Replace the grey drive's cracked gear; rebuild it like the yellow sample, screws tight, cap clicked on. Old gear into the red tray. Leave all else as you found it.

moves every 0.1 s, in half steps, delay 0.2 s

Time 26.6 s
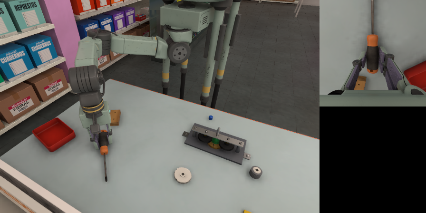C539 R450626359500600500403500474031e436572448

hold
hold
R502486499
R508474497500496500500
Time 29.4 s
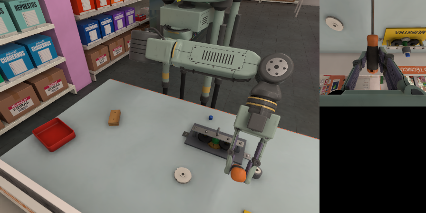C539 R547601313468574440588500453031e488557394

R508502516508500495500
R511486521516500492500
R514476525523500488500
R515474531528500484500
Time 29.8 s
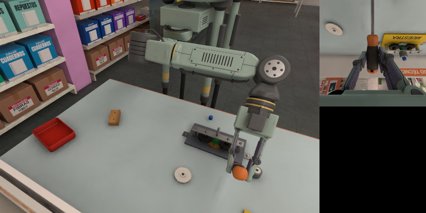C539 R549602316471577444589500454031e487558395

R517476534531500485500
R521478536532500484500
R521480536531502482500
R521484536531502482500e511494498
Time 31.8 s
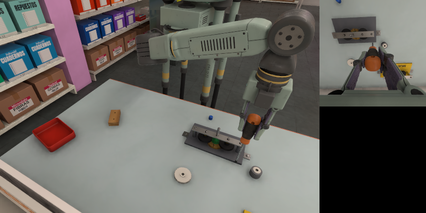C539 R560589338501600501582500442029e494557392

R499480503500608500500
R499478503498616501500
R500478504500616500500
R500478504500616500500
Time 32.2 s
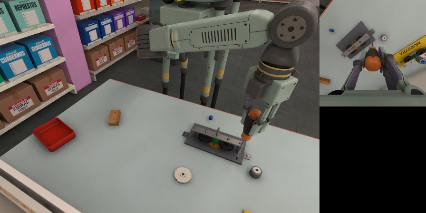C539 R560585339501600500522500403029e494552394

R502478506500616500500
R502480506500618500500
R501480509500620500500e502488506
R499480510500618500500e500492504
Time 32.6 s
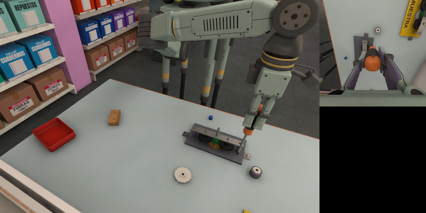C539 R560581340500600500443500418029e495545398

R499482510500616500500e499498503
R498484511500616500500e499492506
R500486514500616500500e495498503
R498486516500618500500e494492506
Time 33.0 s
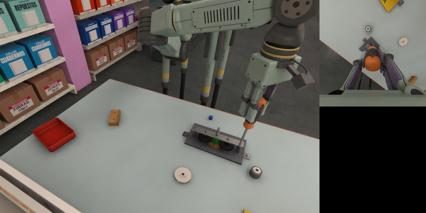C539 R560577342500600499401500487029e495544399

R499488517502616499500e492500503
R498488518502618499500e491494508
R495490518500618500500e490500507
R495490518500616500500e489492509
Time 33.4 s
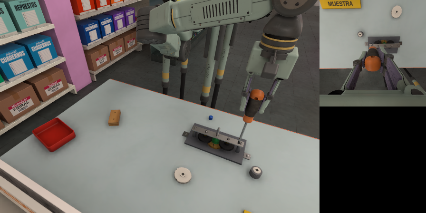C539 R560575345500600500424501566029e493543400

R498494518500614500500e489500505
R499496517500604500500e490496507
R499504513500576500500
R497506507502548499500
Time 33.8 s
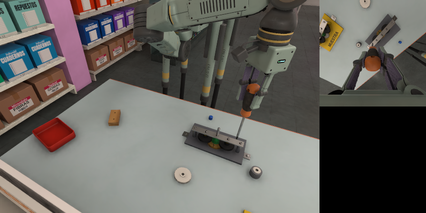C539 R559574349500600499493501600029e491542401

R499506503502522499500
hold
R500500500
hold
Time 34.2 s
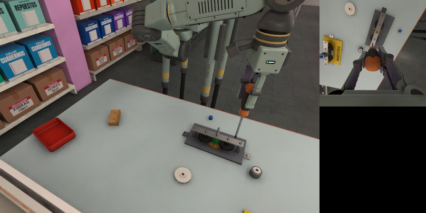C539 R559575350500600500515500599029e490541402

R502500499
R511502498500502500500
R520506494
R525512491
R523516492
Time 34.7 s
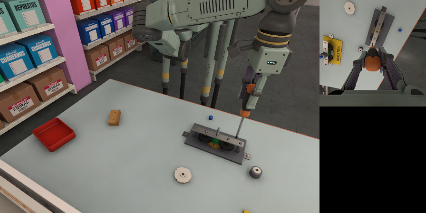C539 R561575349500600500516500599029e492542401

R514516496
R504516500
R500510500
hold
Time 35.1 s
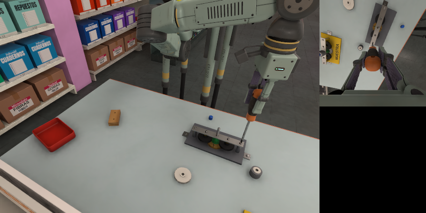C539 R564578348500600500516500599029e494543400

hold
R501504497498450501500
R501504497498402501500
R501504497500380500500
R501504497500378500500e501536480
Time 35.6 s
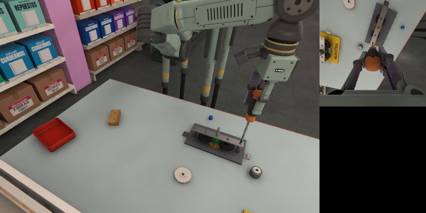C539 R564578348500600500494500600029e494545398

R501504497500378500500
R501504497500376500500
R502504499500376500500
R502502499500376500500
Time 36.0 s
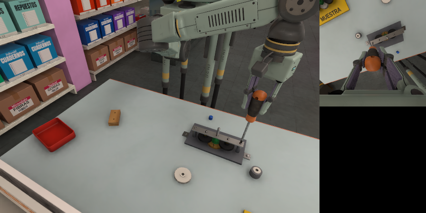C539 R564578348500600500420500560029e495551395

R503502501500374500500e501510494
R502502499500378500500
R503502501500378500500e501504497
R503502501500376500500e498496501
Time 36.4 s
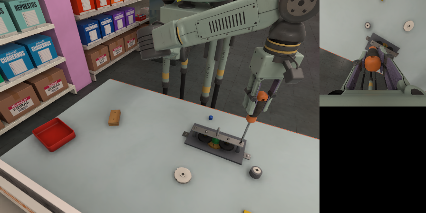C539 R565579348500600499403500477029e495554393

R501502502500378500500
R501502502500378500500e499506498
R500502500500378500500e498498501
R498502501500380500500
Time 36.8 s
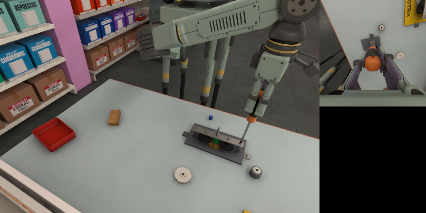C539 R565579348500600499456499410029e495554393

R499502503500380500500e497498502
R499502503500378500500e498498501
R498502501500376500500
R498502501500376500500e498496501
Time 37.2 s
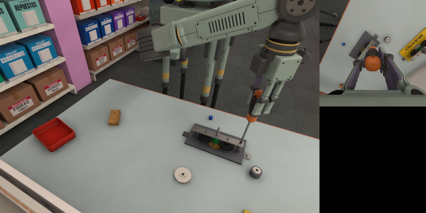C539 R565579349500600499539499408029e495554393

R498502501501376502500
R498502501501378502500e499496503
R497502499501378502500e501496502
R497502499500378500500
